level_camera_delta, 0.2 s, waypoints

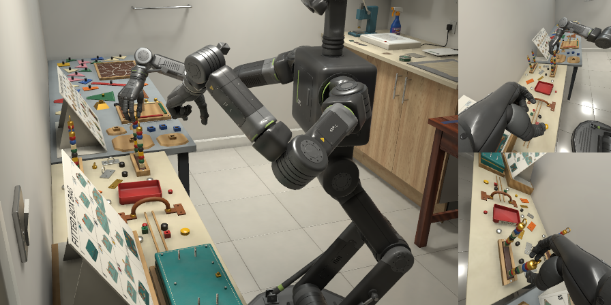R -346 643 1774, 0 100 0, -40 0 -91, 27, tips 15 26 124, 23 68 126, 7 69 126, -10 41 66, -21 39 60. L -87 451 1236, 23 92 32, 84 -2 -54, 29, tips 15 -16 124, 15 -78 125, 6 -44 74, -10 -41 66, -22 -39 59. Base. Camera 826, 0 41 91, 100 -1 0

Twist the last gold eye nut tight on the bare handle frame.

R500500500500500500490t500504501i500494500m500494500r500500499l500500500 L500500499500501499501t500500500i500500500m500500499r500500500l500500500 B500500500
